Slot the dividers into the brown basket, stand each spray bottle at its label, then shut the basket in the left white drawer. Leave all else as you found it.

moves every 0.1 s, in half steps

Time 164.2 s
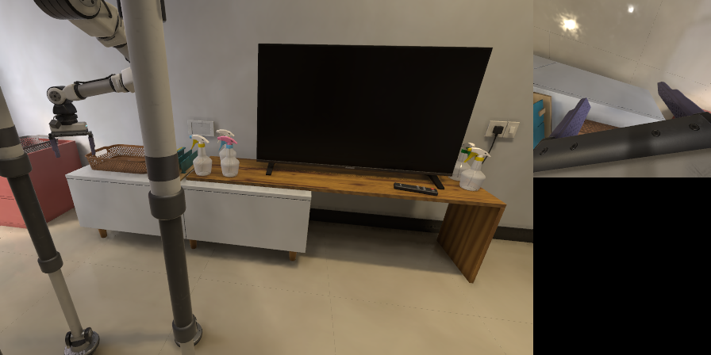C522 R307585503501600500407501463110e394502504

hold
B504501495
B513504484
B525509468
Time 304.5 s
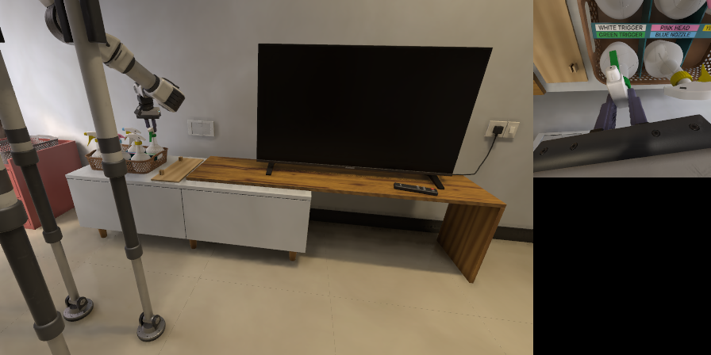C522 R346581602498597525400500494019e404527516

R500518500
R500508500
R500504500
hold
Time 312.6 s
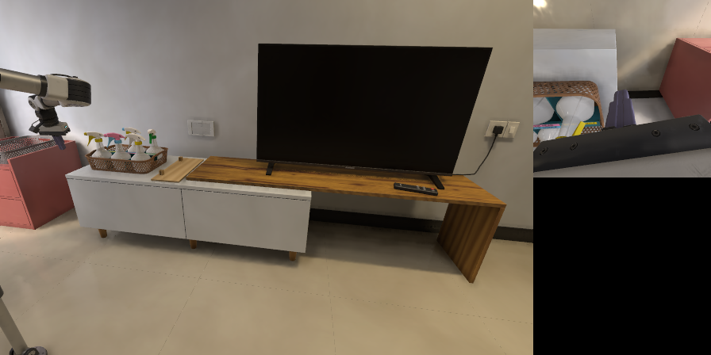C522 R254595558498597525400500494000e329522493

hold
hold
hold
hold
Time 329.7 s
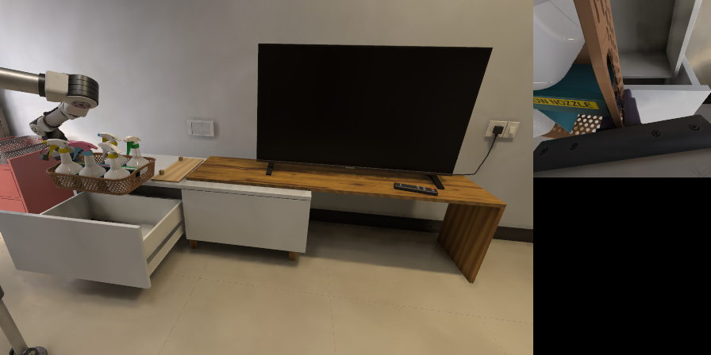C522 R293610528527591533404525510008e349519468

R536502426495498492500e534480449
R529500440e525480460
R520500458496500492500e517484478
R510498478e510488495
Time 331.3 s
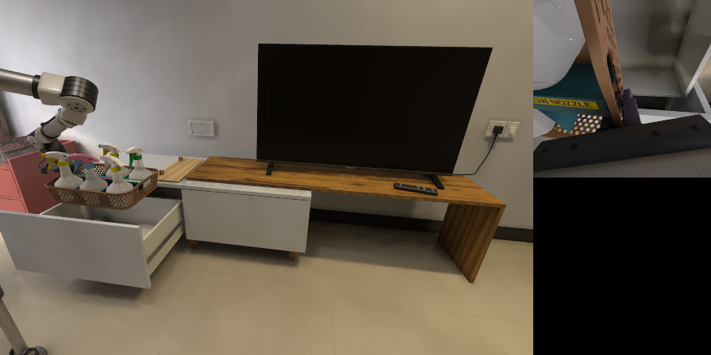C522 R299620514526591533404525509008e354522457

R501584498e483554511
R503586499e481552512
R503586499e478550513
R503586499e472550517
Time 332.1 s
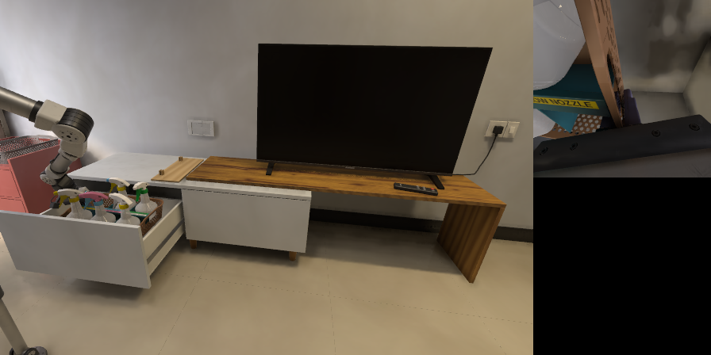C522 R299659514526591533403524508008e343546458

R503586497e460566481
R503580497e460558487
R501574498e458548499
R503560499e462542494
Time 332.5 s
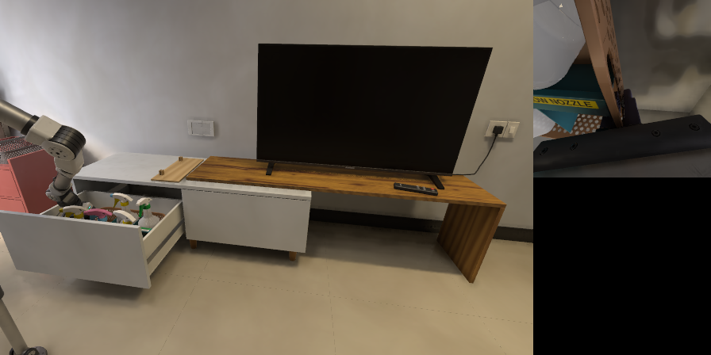C522 R299677514526591533403524508008e335559455

R501546498e466538483
R503532499e474526488
R503524499e479516499
R503520499e483508504
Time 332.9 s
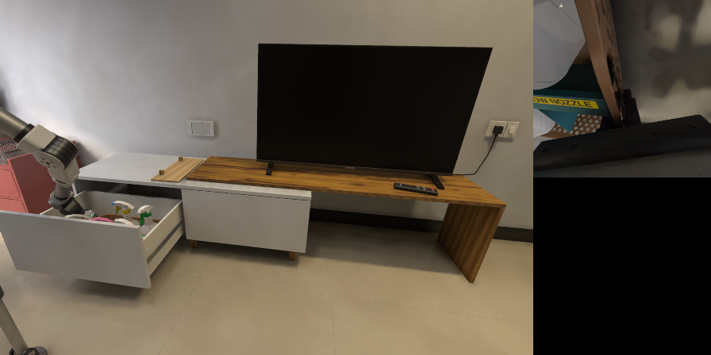C522 R300685514526591533403525509008e329566452

R501518498e485506507
R501512498e487506506
R502508501e493502502
Re497502501
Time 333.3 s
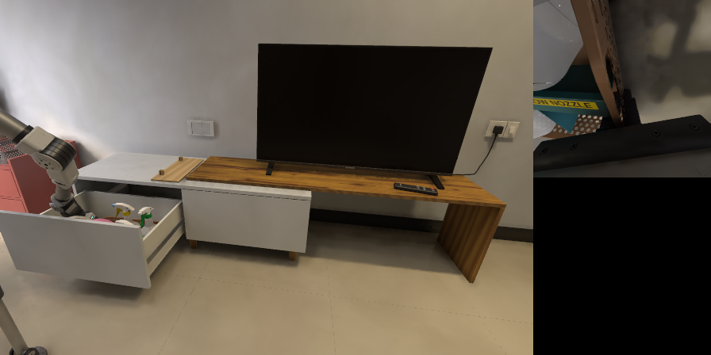C522 R299688514526591531404525508008e327567453

hold
hold
hold
R500498500496500494500
hold
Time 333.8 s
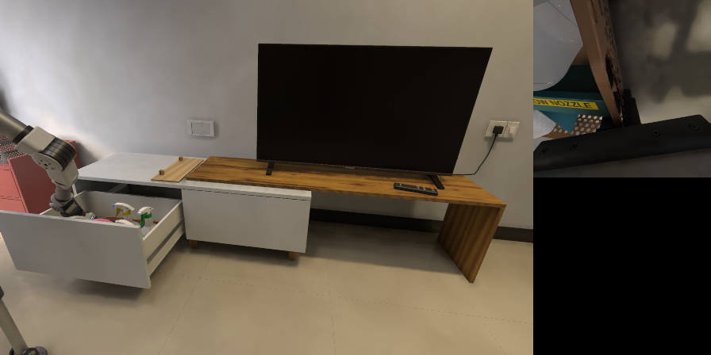C522 R299688514527591531404525508008e327567453

hold
hold
R500496500
hold
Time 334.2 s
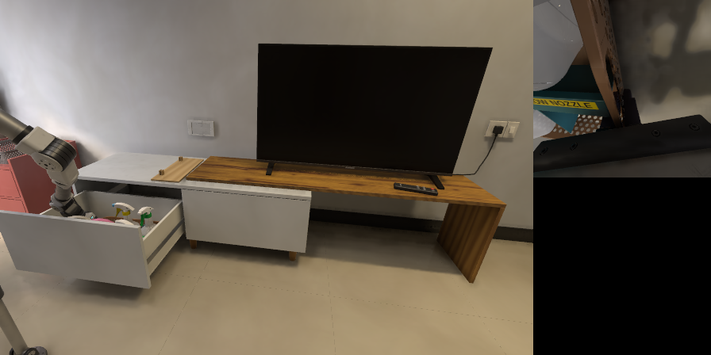C522 R299688514527591531404525508008e327567453

hold
R503498499498500493500
hold
R503500499500500500524
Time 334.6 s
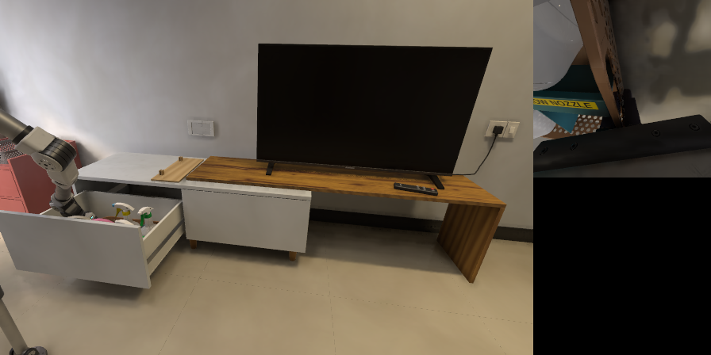C522 R299688515526591531403525509008e327567453

hold
hold
hold
hold
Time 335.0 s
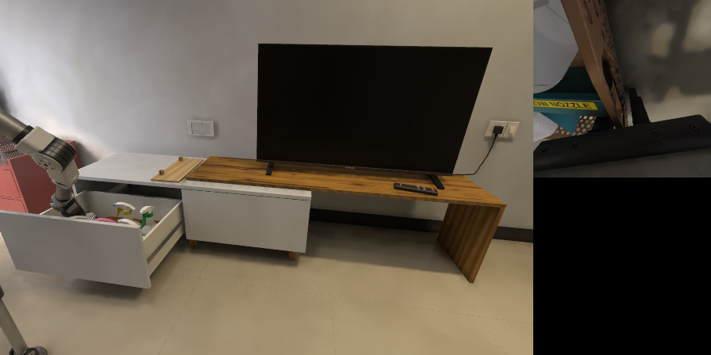C522 R299688514526591531403524509030e327567452

hold
hold
hold
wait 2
R501500498
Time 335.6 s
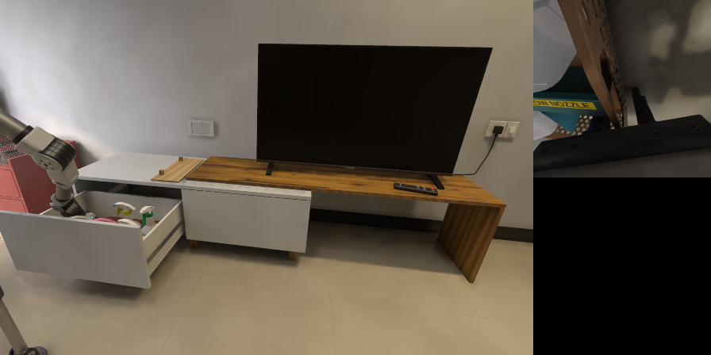C522 R299688514526591531404525508032e327567453

R501500496503500499500
R500490494
R494472487502498501500
R492450482
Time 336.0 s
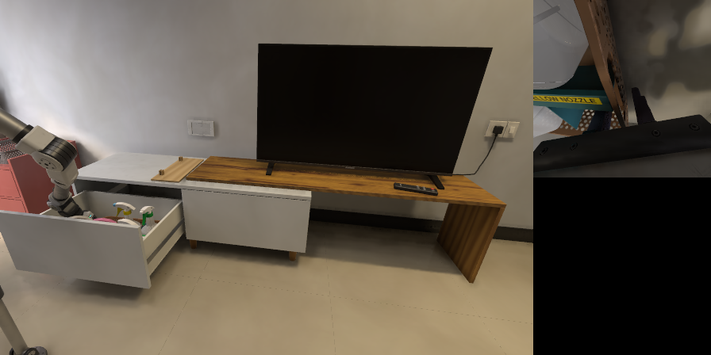C522 R299684512526591533404525508032e329566451

R489430479
R487416478e545460489
R489408483e546454492
R496402488e543450493
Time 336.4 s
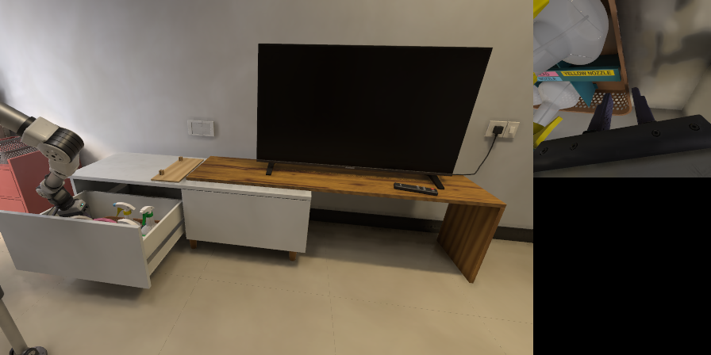C522 R296666508526591533403525508032e338558448

R502398490498500499500e543446493
R511404481494502500468
R524418464486502503500
R539434446477504504500
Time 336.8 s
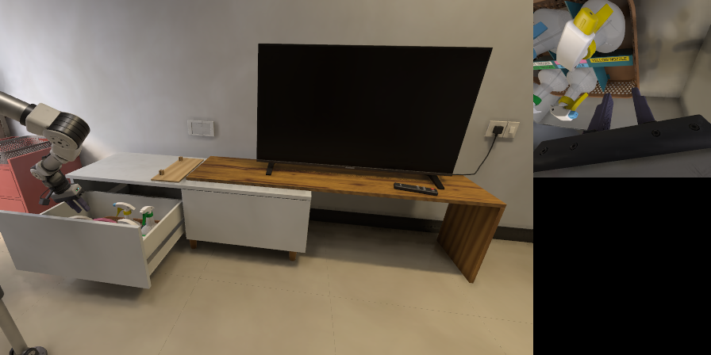C522 R299649504526592528403524508032e348546445

R552448430472504507500
R559456417467506507500
R562458410465506508500e538414467
R560458409466506511500e533408470
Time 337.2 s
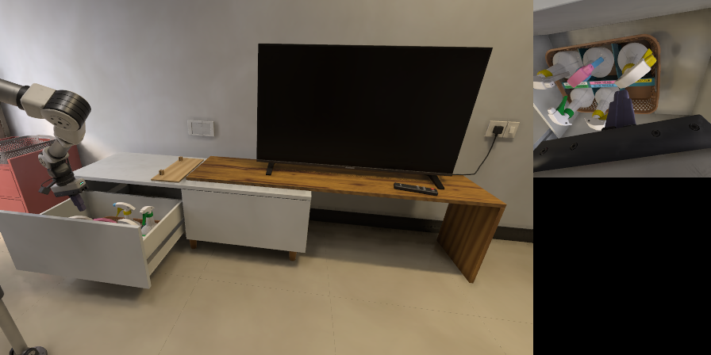C522 R312637485521598503402520506000e357529438

R562460410466508511500e526426448
R562458410466508511500e515450425
R562458410464508510500e508468409
R562460410466510511500
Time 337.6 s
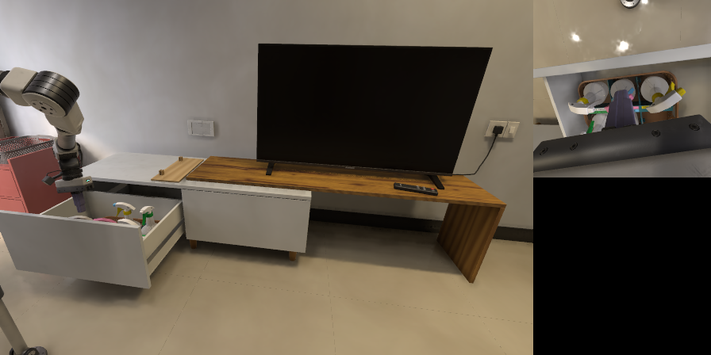C522 R325628466512597478401514507000e360517423

R562466408466510511500e500464436
R562474408466510511500e495482434
R562484410468510511500e487508427
R554500418471510510500e488514446
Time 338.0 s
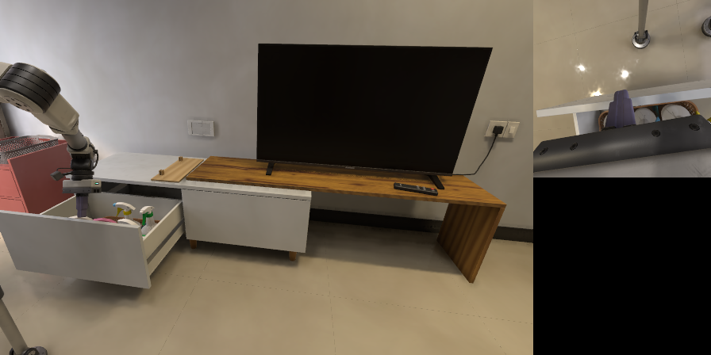C522 R338624447502590456401508512000e359513408

R544520433478508509500e486530463
R530540454483504504500e486546475
R518554475490502503500e480566480
R508552490e480564486
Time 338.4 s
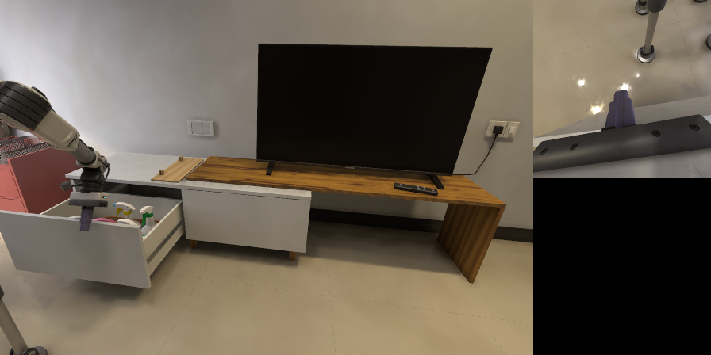C522 R343631439497585447401506514000e356522402

R503538499e487542495
R500520500
R500508500
R500502500
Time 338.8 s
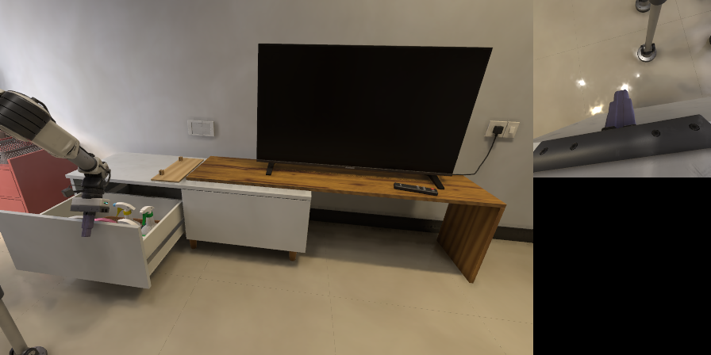C522 R343636438497584446401506514000e354528401

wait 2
R502500507
R503500514
R504500525
R506500536
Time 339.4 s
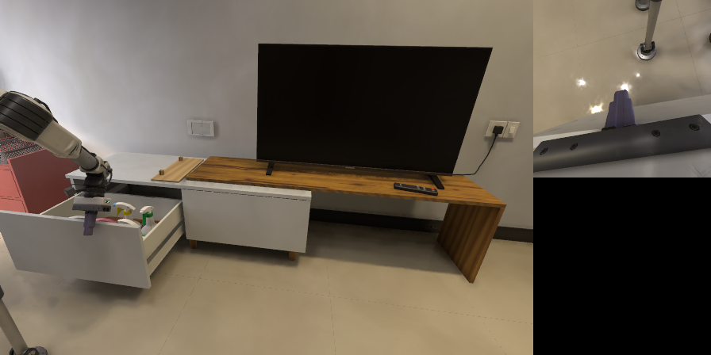C522 R344636441497584447401506514000e354529403

R509500550504500500500
R511502566510500497500
R515502580514500497500
R515502591520500497500
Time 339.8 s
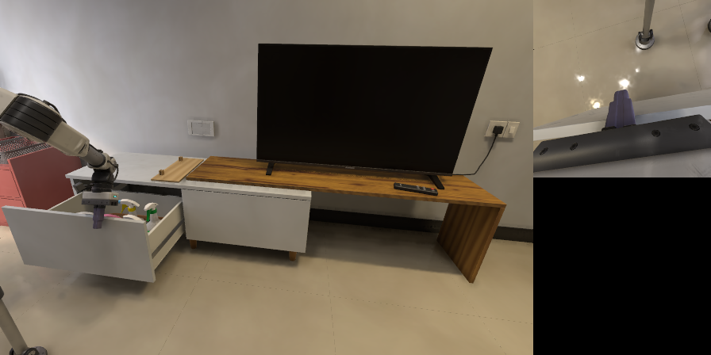C522 R346637451498586449401506514000e355531409

R517502598523500496500
R517502598523500496500
R518502601526500495500e501508537
R517500598525500496500
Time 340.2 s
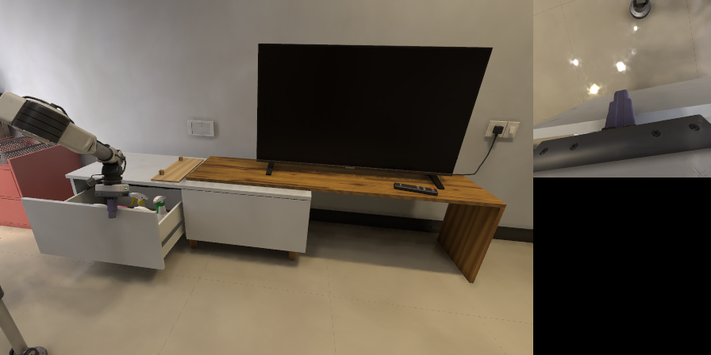C522 R349637473501594466401507515000e355534416

R517500598525500496500
R517500598523500496500
R517500598523500496500
R517500598523500496500e496510539
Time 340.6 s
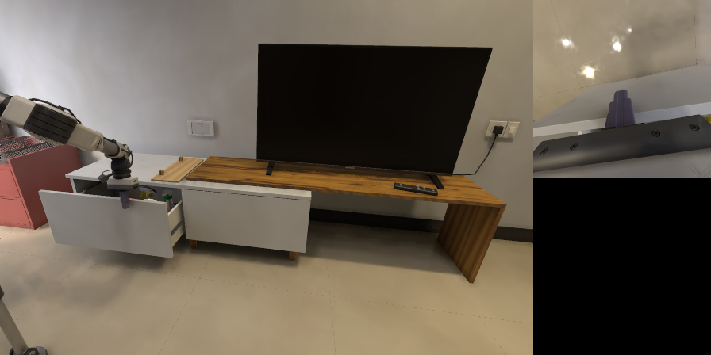C522 R353638493503598482402506516000e354537424

R516498594523500496500e496508539
R515498591523500496500e495510537
R514498578520500497500
R512498564516500497500
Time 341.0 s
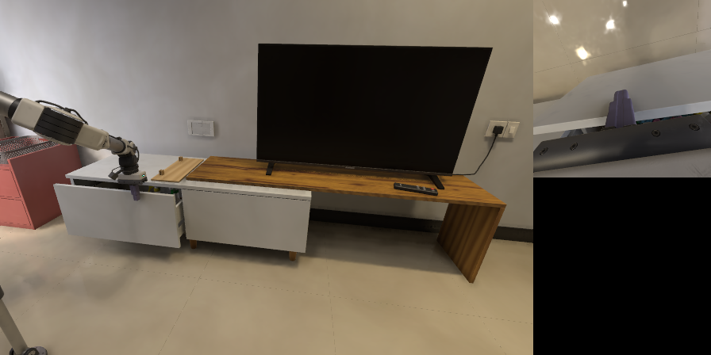C522 R356638512506600498402506517000e353539431

R510498548511502498500
R507498539510500497500
R505498532507500498500
R506498530507500498500
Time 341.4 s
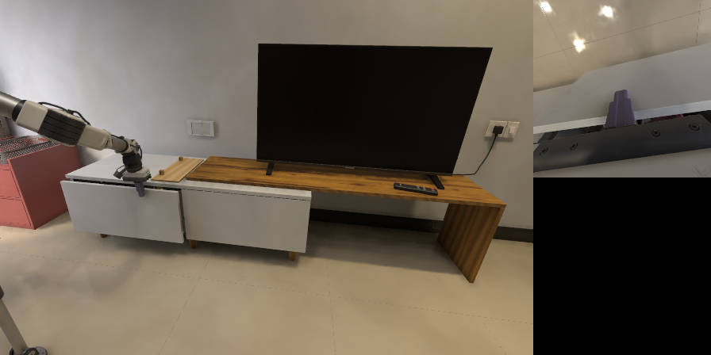C522 R357638521507600505402506518000e352541435

R505498532507500498500
R506498530509500499500
R506498530509500499500
R504498525507500498500e500498513
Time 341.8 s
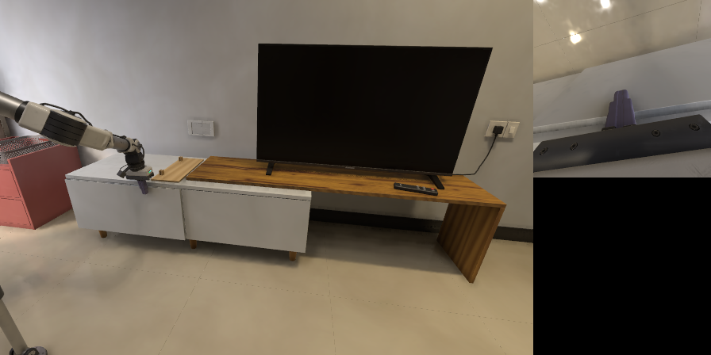C522 R359637527508599510402506519000e351542438

R502502518
R503502510503500499500
hold
R500500504
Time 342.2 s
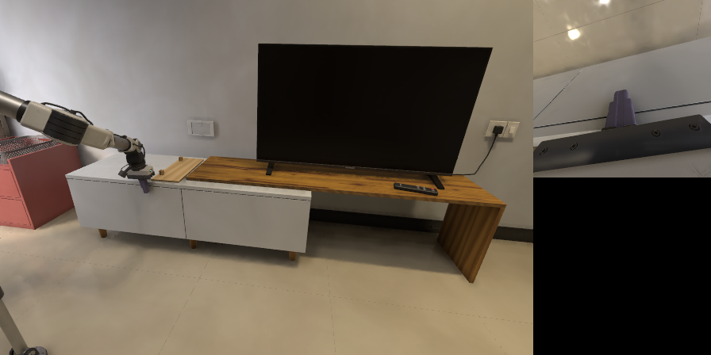C522 R359637529509599512402506519000e351542440

hold
hold
R500498496
R497492484
R494482464
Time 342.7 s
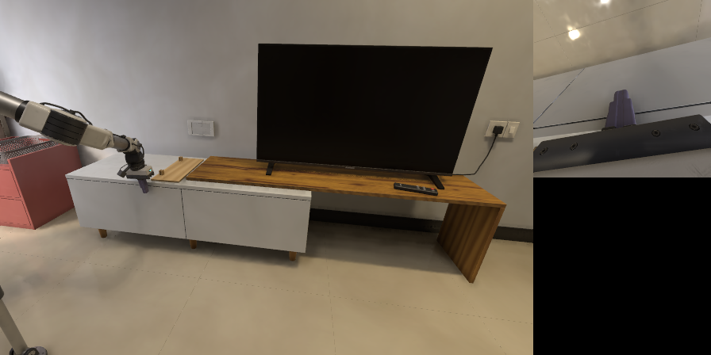C522 R358636527509599512402506519000e351542438

R491472450500500500540
R491458439500500500540e516474434
R490448434500500500540e516466429
R489446438500500500540e514466435
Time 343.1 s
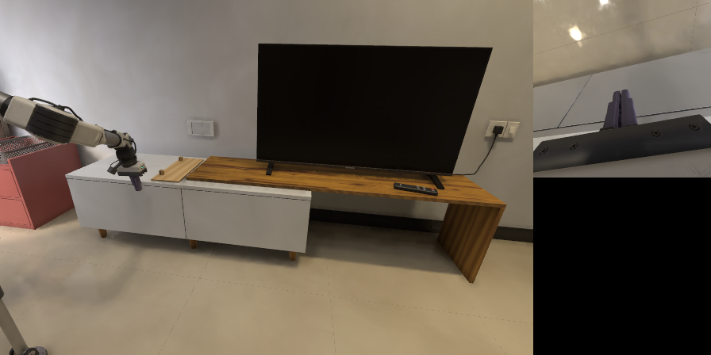C522 R357628516509599513402507519001e354537424

R489452449499500502540
R494466464497500501540
R496478477498500499540
R498490489500500500540
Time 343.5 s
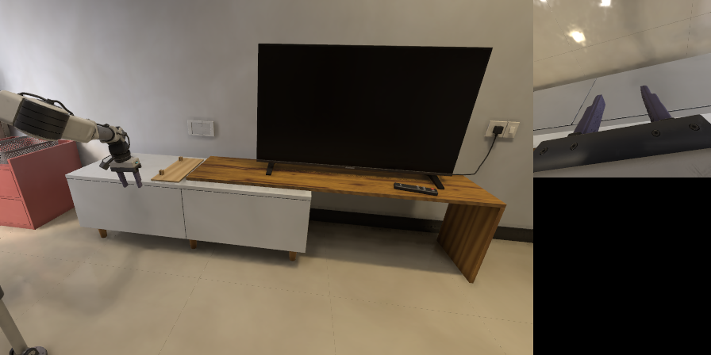C522 R355620508509599512402507519066e356532415

R500496496499500502540
R500500500499500502537
hold
hold
